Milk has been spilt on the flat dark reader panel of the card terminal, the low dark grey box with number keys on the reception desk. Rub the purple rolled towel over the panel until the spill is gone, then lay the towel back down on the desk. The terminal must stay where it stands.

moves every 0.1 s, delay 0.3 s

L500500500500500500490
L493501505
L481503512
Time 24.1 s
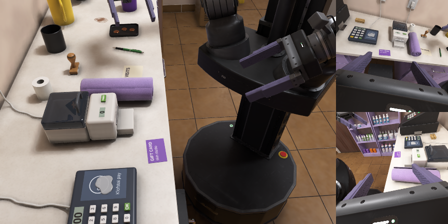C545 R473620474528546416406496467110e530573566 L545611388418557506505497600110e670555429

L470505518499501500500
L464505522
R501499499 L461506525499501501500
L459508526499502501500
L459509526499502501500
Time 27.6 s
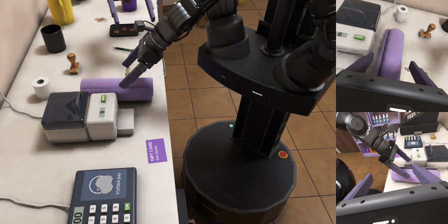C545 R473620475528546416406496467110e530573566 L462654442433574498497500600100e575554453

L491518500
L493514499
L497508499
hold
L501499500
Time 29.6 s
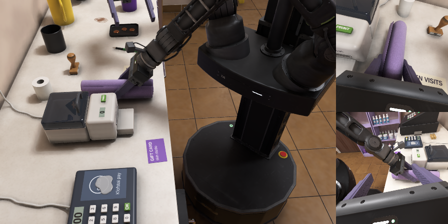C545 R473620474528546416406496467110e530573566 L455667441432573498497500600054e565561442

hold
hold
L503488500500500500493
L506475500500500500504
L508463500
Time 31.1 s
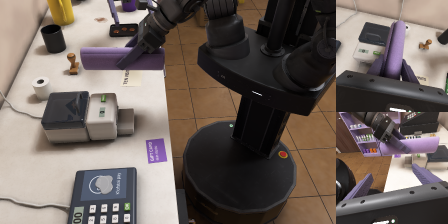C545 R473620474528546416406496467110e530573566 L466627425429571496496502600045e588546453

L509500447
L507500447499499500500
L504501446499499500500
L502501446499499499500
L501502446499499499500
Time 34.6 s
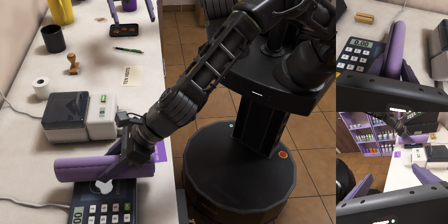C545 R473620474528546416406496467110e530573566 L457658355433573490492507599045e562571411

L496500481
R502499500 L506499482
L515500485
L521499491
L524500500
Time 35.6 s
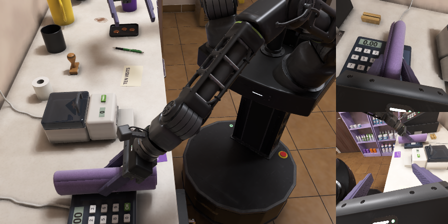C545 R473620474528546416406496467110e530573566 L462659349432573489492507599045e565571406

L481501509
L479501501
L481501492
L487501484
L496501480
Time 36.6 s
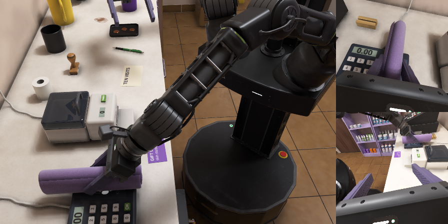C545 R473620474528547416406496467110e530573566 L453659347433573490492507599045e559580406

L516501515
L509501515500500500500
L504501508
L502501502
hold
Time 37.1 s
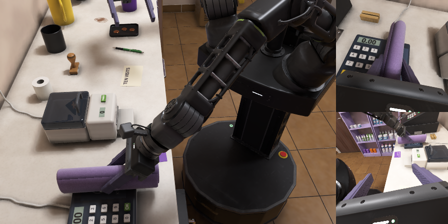C545 R473620474528546416406496467110e530573566 L463659350433573489492507599045e565571405

hold
L504484502
L507468504
L509456506
L510453510
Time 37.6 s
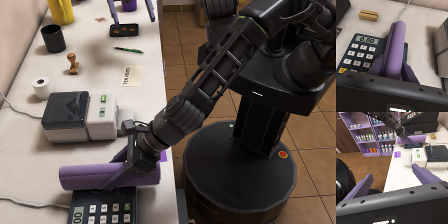C545 R473620474528547416406496467110e530573566 L463659351433573489492507599045e566569406

L510454518501501500500
L510459528501501501500
L509469539
L507480547501501501500
L505489551501501502500
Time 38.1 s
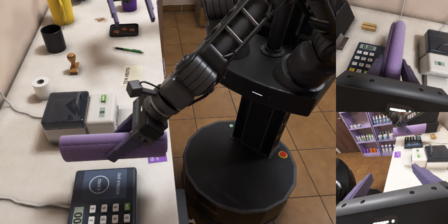C545 R473620474528546416406496467110e530573566 L468634360432572490493506600045e576555417

L505494551
L504495552501501501500
L502496553501501501500
L499498553501501501500
L497498552502501501500
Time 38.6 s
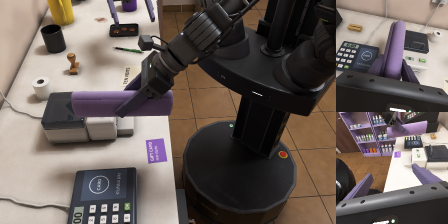C545 R473620474528546416406496467110e530573566 L470628388430570492494505600045e587545430

L496498551
L494498551501501500500e500503534
L492500552501501500500e497506536
L491503551501501500500
L489512546501501499500
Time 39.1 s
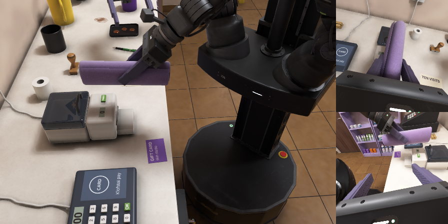C545 R473620474528546416406496467110e530573566 L468627417429570495495503600045e589544445

L488523540
L489535529501501499500
L490544518501501499500
L490548507501501499500
L492548501501501499500
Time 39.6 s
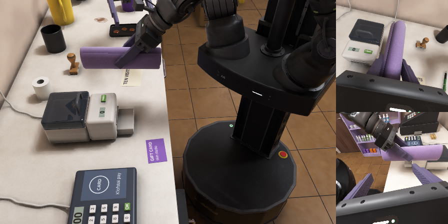C545 R473620475528546416406496467110e530573566 L461638441430572497496501600045e582551459

L494541499501500499500
L495532499
L497525499
L498517499
L500508499
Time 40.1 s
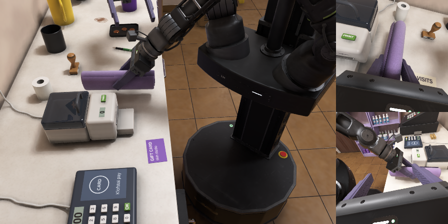C545 R473620474528547416406496467110e530573566 L456662443432573498497500600045e568559449

hold
L501500499
hold
L501500500500500500540
L501500500500500500540
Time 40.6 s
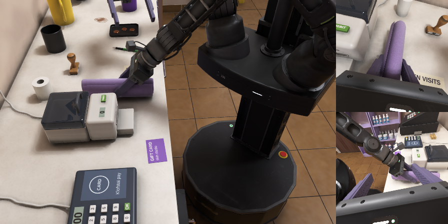C545 R473620474528546416406496467110e530573566 L455667443432573498497500600045e565561443

L501499500500500500540
L501499499500500500540
L501499499500500500540
L501499499500500500540
L501500500500500500539
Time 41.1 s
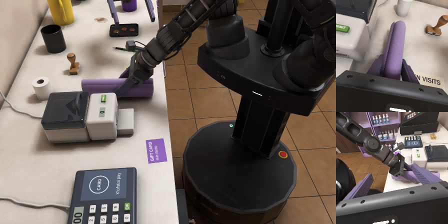C545 R473620474528546416406496467110e530573566 L455667443432573498497500600048e565561444

hold
hold
hold
L502498499
L506491499
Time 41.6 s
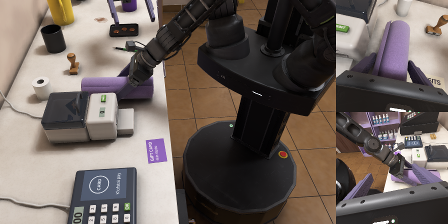C545 R473620474528546416406496467110e530573566 L455667443432573498497500600097e565561444

L510483500
L513477501
L516473500
L519467500
L522464500500501500500
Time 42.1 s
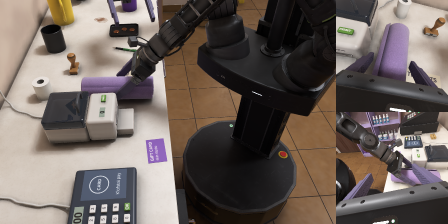C545 R473620474528546416406496467110e530573566 L458661443432573498497500600100e570557447

L525467499
L527472498
L527476499
L524481499
L514490498
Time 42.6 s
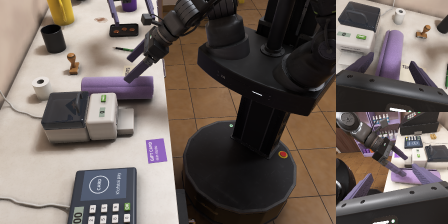C545 R473620474528546416406496466110e530573566 L471643443431573499498500600100e587547455

hold
hold
hold
hold
hold
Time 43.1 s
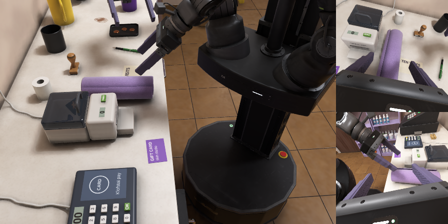C545 R473620474528546416406496467110e530573566 L477638443432573499498500600100e595544457

hold
L501499498
hold
hold
L501500500
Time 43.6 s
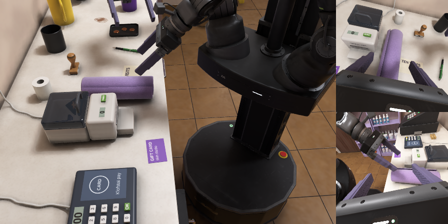C545 R473620474528546416406496467110e530573566 L477638443432573499498500600100e595544457

hold
hold
hold
hold
hold
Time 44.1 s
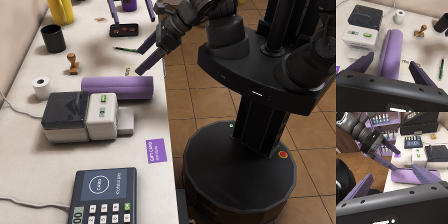C545 R473620474528546416406496467110e530573566 L477638443432573499498500600100e595544457

hold
hold
hold
hold
hold
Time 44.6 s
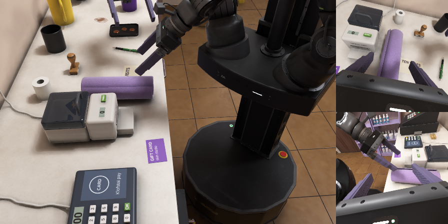C545 R473620474528546416406496467110e530573566 L477638443432573499498500600100e595544457

hold
hold
hold
hold
hold
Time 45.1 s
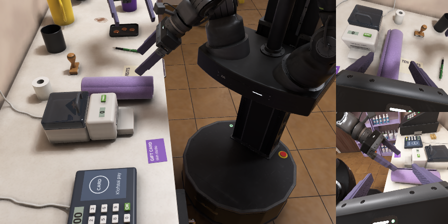C545 R473620474528546416406496467110e530573566 L477638443432573499498500600100e595544457

done
